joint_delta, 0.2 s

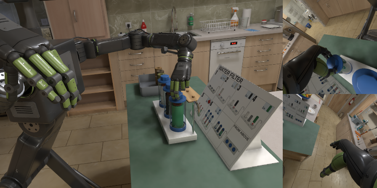R joints 37 110 8 116 112 -88 27, 310 -383 462, 0 0 -100, 100 0 0, 96, tips 15 -12 123, 21 106 124, 4 106 125, -13 107 122, -28 104 102. L joints 91 40 -90 74 125 -79 -76, 514 160 209, 3 0 -100, 28 96 0, 41, tips 20 -18 124, 23 -75 126, 5 -73 126, -10 -43 56, -22 -42 51. Torso joints 438. Base. Camera 543 -652 595, -21 88 -42, 98 19 -9

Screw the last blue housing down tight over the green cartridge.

R501500500500500500500500 L500500500500500497499511t498509500i500491500m500489500r500501500l501500500 B500500500
